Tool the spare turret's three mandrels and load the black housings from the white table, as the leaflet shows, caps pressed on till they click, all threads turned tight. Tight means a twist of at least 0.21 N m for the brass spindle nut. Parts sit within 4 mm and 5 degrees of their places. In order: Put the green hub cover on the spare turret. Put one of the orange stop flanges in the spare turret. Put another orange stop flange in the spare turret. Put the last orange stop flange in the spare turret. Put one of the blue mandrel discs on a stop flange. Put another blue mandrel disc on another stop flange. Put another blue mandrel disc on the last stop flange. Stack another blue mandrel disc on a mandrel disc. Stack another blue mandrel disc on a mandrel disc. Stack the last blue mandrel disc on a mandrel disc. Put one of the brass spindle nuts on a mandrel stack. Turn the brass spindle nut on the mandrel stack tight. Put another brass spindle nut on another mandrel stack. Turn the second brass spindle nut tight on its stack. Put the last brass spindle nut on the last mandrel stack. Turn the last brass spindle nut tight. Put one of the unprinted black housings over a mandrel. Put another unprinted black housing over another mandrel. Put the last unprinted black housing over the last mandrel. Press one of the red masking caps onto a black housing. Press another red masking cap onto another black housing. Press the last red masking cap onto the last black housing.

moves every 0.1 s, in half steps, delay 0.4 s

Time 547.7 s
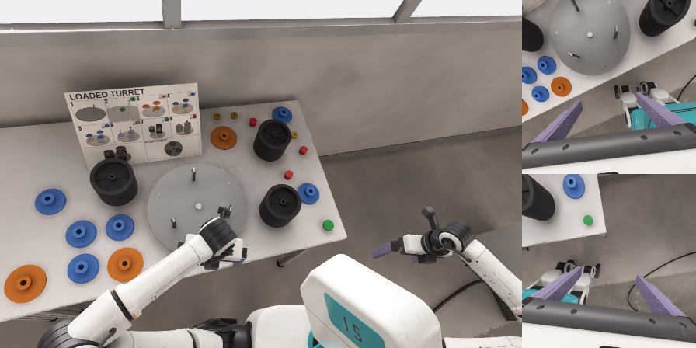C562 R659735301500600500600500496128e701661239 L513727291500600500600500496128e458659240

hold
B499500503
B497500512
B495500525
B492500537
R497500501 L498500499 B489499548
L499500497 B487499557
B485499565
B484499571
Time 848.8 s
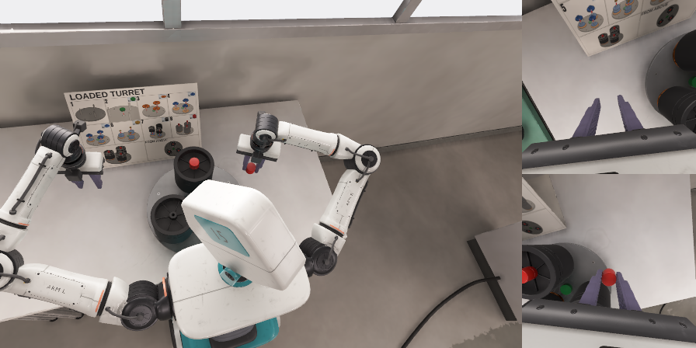C562 R543751374501600501599499487032e618692362 L421749348500600500600500508041e401700277

R420464439e421466490
R420464441e419468483
R418466440e417472478
R417472437e416476473
R417480437e416480469
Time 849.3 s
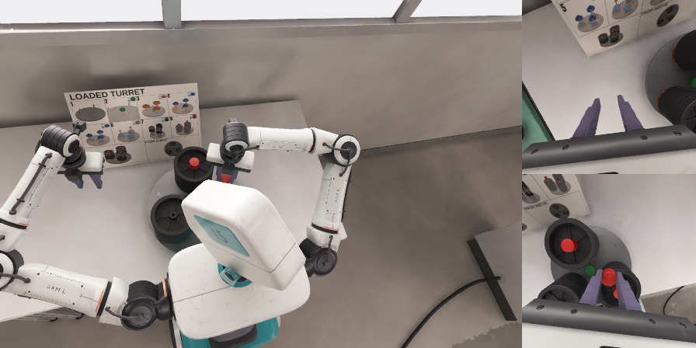C562 R520741357501600501599499487032e596681362 L421749348500600500600500508041e401700278

R416496439e416488467
R418514440e418498468
R431542451e433512480
R451564465e452522493
R473562481e473522503
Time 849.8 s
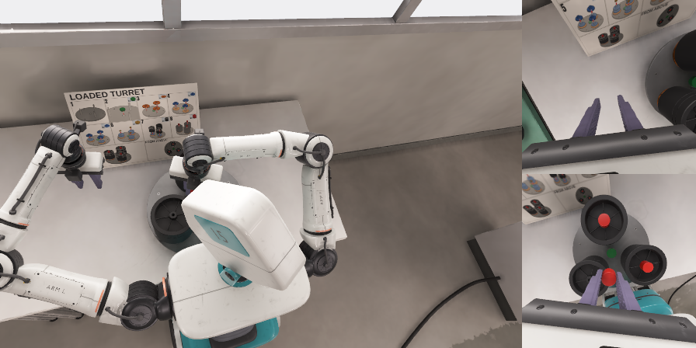C562 R498733340501600501599499487032e573674355 L421749348500600500600500508041e401700277

R490546492e491516507
R499526497e500508506
hold
hold
hold
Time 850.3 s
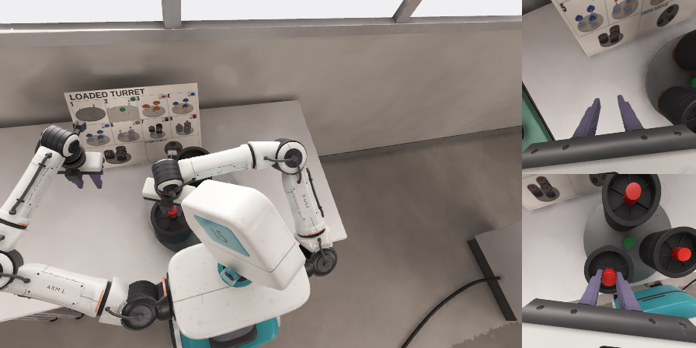C562 R484746330500600501599500487032e556677350 L421749348500600500600500508041e401700277

R501514503
R503526503
R503530503
R502526501
R500524500
R500524500
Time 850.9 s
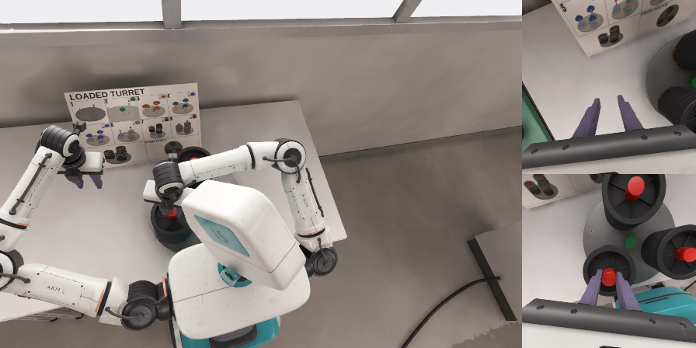C562 R484749330500600500599500487032e556678351 L421749348500600500600500508041e401700277

R500526500
hold
hold
hold
R502504501
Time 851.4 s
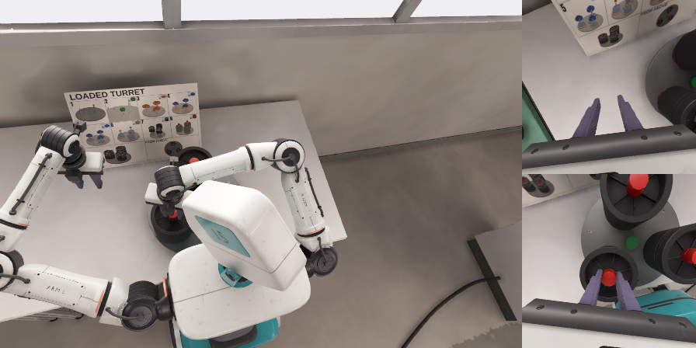C562 R484754330500600501599500487032e555680353 L421749348500600500600500508041e401700277

R502492501
R502490501
hold
hold
R499496502
hold
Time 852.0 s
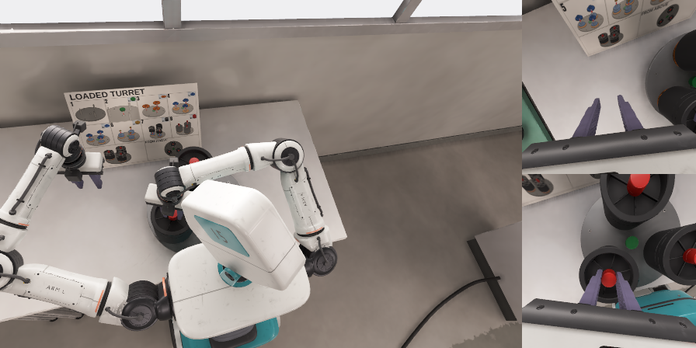C562 R484754330500600500599500487032e556681353 L421750348500600500600500508041e401700277

hold
R502504501
R502508501500500500518
hold
hold
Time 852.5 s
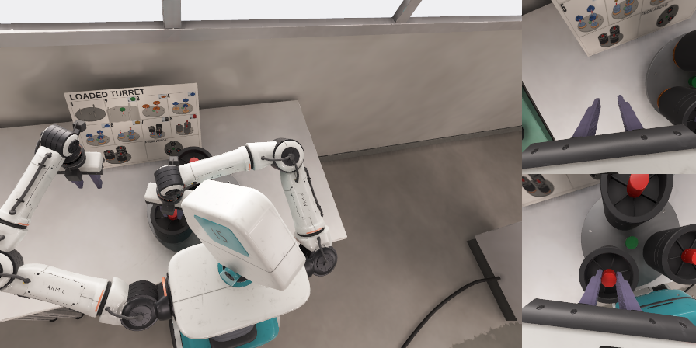C562 R484753330500600500599500487032e556680353 L421749348500600500600500508041e401700277

R500500500
hold
hold
hold
R500484500
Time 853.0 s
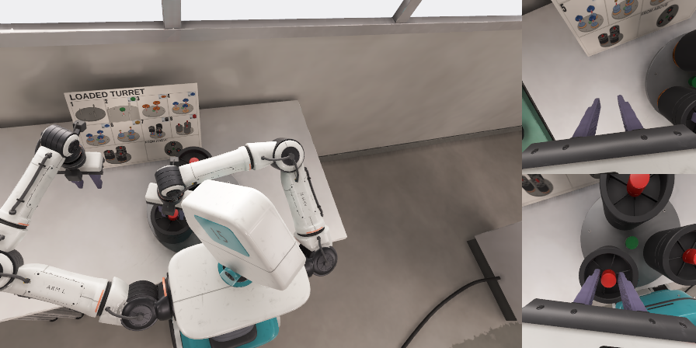C562 R484754330500600500599500487050e556681353 L421749348500600500600500508041e401700277

R503466503
R519450513
R540446525e545474504
R563454538
R576468549
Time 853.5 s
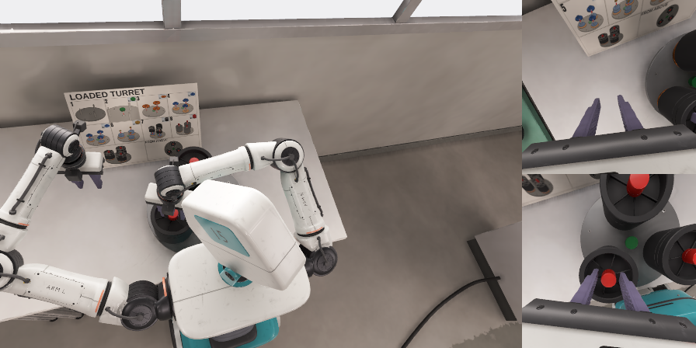C562 R484753330500600500599500487050e556680353 L421749348500600500600500508041e401700277

R582476554
R582480554
R582480554e584502514
R584480554e585504508
R584478554e581508504
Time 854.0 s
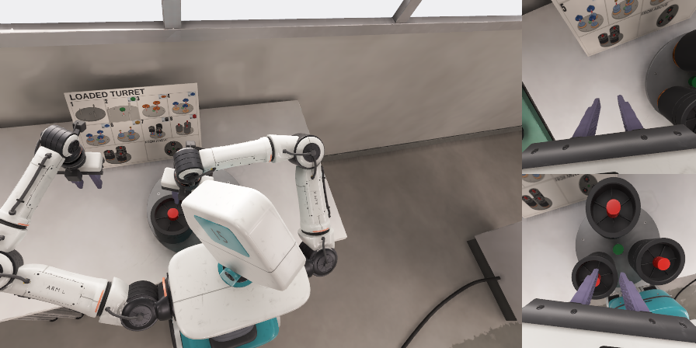C562 R496741338499600500599501487050e570676356 L421749348500600500600500508041e401700277

R584480554e578512501
R582480554
R583478552
R582478554
R582480554
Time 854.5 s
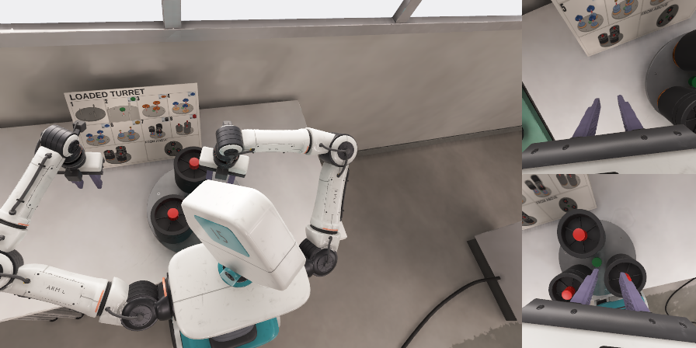C562 R519735353499600500599501487050e594678360 L421749348500600500600500508041e401700277

R581480553e557510483
R576480549e553496473
R558484539e536494477
R538490525
R519496513
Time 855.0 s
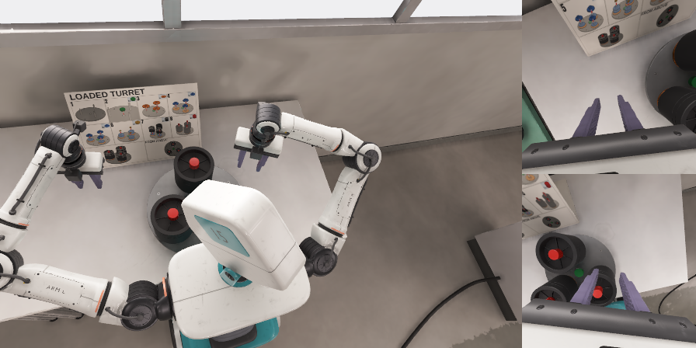C562 R542729368499600500599501487050e614683359 L421749348500600500600500508041e401700277

hold
R500500500
hold
hold
hold
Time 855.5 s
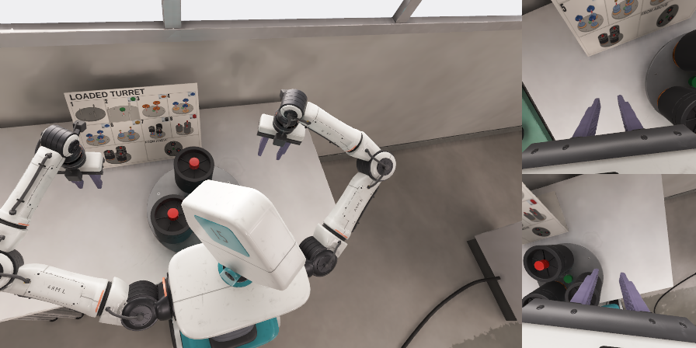C562 R556726377500600500599500487050e623683355 L421749348500600500600500508041e401700277

hold
hold
hold
hold
hold
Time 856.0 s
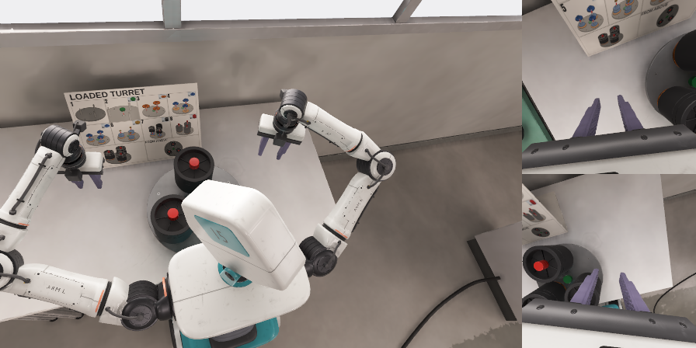C562 R556726377500600500599500487050e623683355 L421749348500600500600500508041e401700277

hold
hold
hold
hold
hold
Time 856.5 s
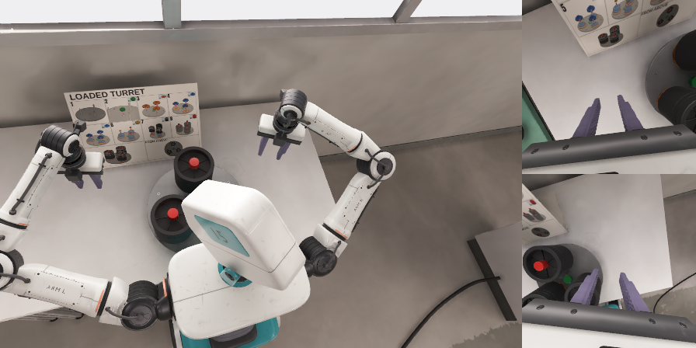C562 R556726377500600500599500487050e623683355 L421749348500600500600500508041e401700277

done
